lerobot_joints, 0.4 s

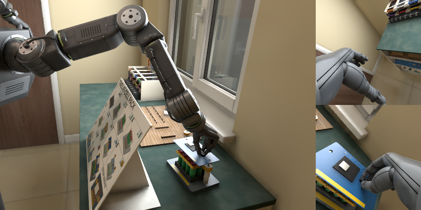R joints 135 55 98 89 -75 -53 -115, 132 -737 112, -1 -2 -100, 69 -73 1, 6, tips 12 30 104, 19 49 105, 4 49 105, -9 36 47, -18 35 43. L joints -11 129 31 126 98 -57 60, 446 227 348, 0 0 -100, -100 0 0, 81, tips 13 10 103, 18 -89 104, 3 -90 105, -11 -90 102, -24 -88 86. Torso joints 703. Base. Camera -478 -746 500, 90 24 -38, 28 -96 6
{"right_j1.pos": 135.2, "right_j2.pos": 54.7, "right_j3.pos": 97.7, "right_j4.pos": 89.2, "right_j5.pos": -75.2, "right_j6.pos": -53.3, "right_j7.pos": -114.5, "right_grip.pos": 7, "right_thumb_x.pos": 12.1, "right_thumb_y.pos": 30.2, "right_thumb_z.pos": 104.5, "right_index_x.pos": 19.4, "right_index_y.pos": 49.0, "right_index_z.pos": 105.2, "right_middle_x.pos": 4.4, "right_middle_y.pos": 48.6, "right_middle_z.pos": 105.2, "right_ring_x.pos": -8.9, "right_ring_y.pos": 36.0, "right_ring_z.pos": 46.7, "right_little_x.pos": -18.4, "right_little_y.pos": 34.8, "right_little_z.pos": 42.6, "left_j1.pos": -11.3, "left_j2.pos": 129.3, "left_j3.pos": 31.1, "left_j4.pos": 126.1, "left_j5.pos": 98.3, "left_j6.pos": -56.7, "left_j7.pos": 59.6, "left_grip.pos": 100, "left_thumb_x.pos": 12.6, "left_thumb_y.pos": 10.3, "left_thumb_z.pos": 103.3, "left_index_x.pos": 17.8, "left_index_y.pos": -89.1, "left_index_z.pos": 104.2, "left_middle_x.pos": 3.4, "left_middle_y.pos": -89.6, "left_middle_z.pos": 105.2, "left_ring_x.pos": -10.6, "left_ring_y.pos": -90.1, "left_ring_z.pos": 102.1, "left_little_x.pos": -23.7, "left_little_y.pos": -87.9, "left_little_z.pos": 85.7, "t1.pos": 703.2, "forward.pos": 0.0, "left.pos": 0.0, "turn_left.pos": 0.0}

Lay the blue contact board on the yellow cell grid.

{"right_j1.pos": 135.1, "right_j2.pos": 55.6, "right_j3.pos": 98.4, "right_j4.pos": 88.7, "right_j5.pos": -75.0, "right_j6.pos": -53.3, "right_j7.pos": -114.9, "right_grip.pos": 0, "right_thumb_x.pos": 12.6, "right_thumb_y.pos": 46.1, "right_thumb_z.pos": 98.5, "right_index_x.pos": 18.8, "right_index_y.pos": 41.4, "right_index_z.pos": 102.6, "right_middle_x.pos": 4.3, "right_middle_y.pos": 40.6, "right_middle_z.pos": 101.7, "right_ring_x.pos": -9.1, "right_ring_y.pos": 36.2, "right_ring_z.pos": 46.4, "right_little_x.pos": -18.1, "right_little_y.pos": 34.8, "right_little_z.pos": 42.6, "left_j1.pos": -11.3, "left_j2.pos": 129.2, "left_j3.pos": 31.1, "left_j4.pos": 126.1, "left_j5.pos": 98.3, "left_j6.pos": -56.7, "left_j7.pos": 59.6, "left_grip.pos": 100, "left_thumb_x.pos": 12.6, "left_thumb_y.pos": 10.3, "left_thumb_z.pos": 103.3, "left_index_x.pos": 17.8, "left_index_y.pos": -89.1, "left_index_z.pos": 104.2, "left_middle_x.pos": 3.4, "left_middle_y.pos": -89.6, "left_middle_z.pos": 105.2, "left_ring_x.pos": -10.6, "left_ring_y.pos": -90.1, "left_ring_z.pos": 102.1, "left_little_x.pos": -23.7, "left_little_y.pos": -87.9, "left_little_z.pos": 85.7, "t1.pos": 703.2, "forward.pos": 0.1, "left.pos": 0.0, "turn_left.pos": 0.0}
